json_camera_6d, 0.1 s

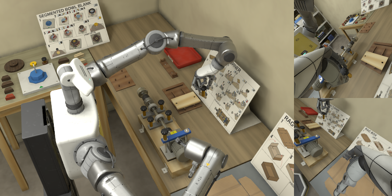R 211 271 1542, -16 70 70, 76 -37 54, 104, tips 9 -10 133, 25 112 135, 6 113 135, -11 113 131. L 277 -54 1910, 8 76 65, 100 -5 -7, 23, tips 15 -30 134, 26 -67 136, 7 -69 135, -11 -46 60. Base. Camera 1492, -9 -74 -66
{"right": {"position": [0.211, 0.271, 1.542], "rotation": [-0.635, -0.615, 0.468, 0.756, -0.370, 0.539], "gripper": 0.104, "thumb": [0.009, -0.010, 0.133], "index": [0.025, 0.112, 0.135], "middle": [0.006, 0.113, 0.135], "ring": [-0.011, 0.113, 0.131]}, "left": {"position": [0.277, -0.054, 1.910], "rotation": [0.020, -0.650, 0.759, 0.996, -0.052, -0.070], "gripper": 0.023, "thumb": [0.015, -0.030, 0.134], "index": [0.026, -0.067, 0.136], "middle": [0.007, -0.069, 0.135], "ring": [-0.011, -0.046, 0.060]}, "base": [0.000, 0.000, 0.000]}

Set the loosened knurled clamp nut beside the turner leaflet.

{"right": {"position": [0.211, 0.271, 1.542], "rotation": [-0.635, -0.615, 0.468, 0.756, -0.370, 0.540], "gripper": 0.104, "thumb": [0.009, -0.010, 0.133], "index": [0.025, 0.112, 0.135], "middle": [0.007, 0.113, 0.135], "ring": [-0.011, 0.113, 0.131]}, "left": {"position": [0.291, -0.045, 1.951], "rotation": [0.413, -0.634, 0.653, 0.907, 0.220, -0.360], "gripper": 0.008, "thumb": [0.014, -0.049, 0.128], "index": [0.024, -0.058, 0.133], "middle": [0.006, -0.059, 0.131], "ring": [-0.011, -0.046, 0.060]}, "base": [0.000, 0.000, 0.000]}
